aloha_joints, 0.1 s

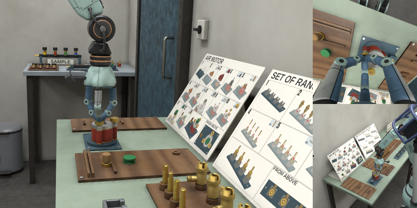R joints 1 11 128 0 34 -77, 352 -7 89, 0 0 -100, 24 97 0, 2, tips 0 -11 146, 7 4 144, -6 4 144. Torso joints 277. Base. Camera 225 -1052 364, 27 94 -22, 96 -26 4
[0.018, 0.187, 2.230, 0.005, 0.592, -1.347, 0.01, 0.000, -0.011, 0.146, 0.007, 0.004, 0.144, -0.006, 0.004, 0.144, 0.277, 0.000, 0.000, 0.000]

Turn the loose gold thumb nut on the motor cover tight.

[0.014, 0.197, 2.231, 0.008, 0.581, -0.840, 0.00, 0.000, -0.005, 0.144, 0.003, 0.001, 0.142, -0.001, 0.001, 0.142, 0.276, 0.000, 0.000, 0.000]
